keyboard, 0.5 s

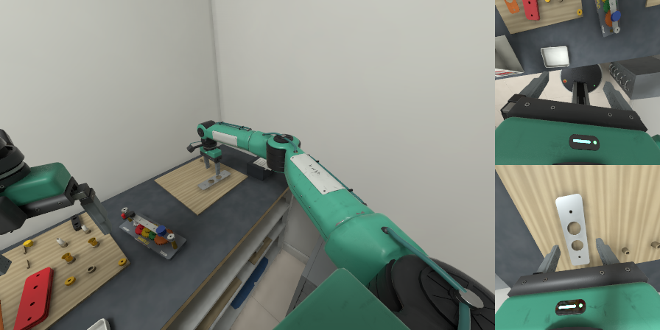R -176 476 688, -2 100 -1, -74 -1 67, 72. L -293 241 146, 0 100 0, 85 0 53, 110. Base. Head -32 33. Camera 558, 0 55 84, 100 0 0

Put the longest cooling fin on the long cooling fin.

R> f24
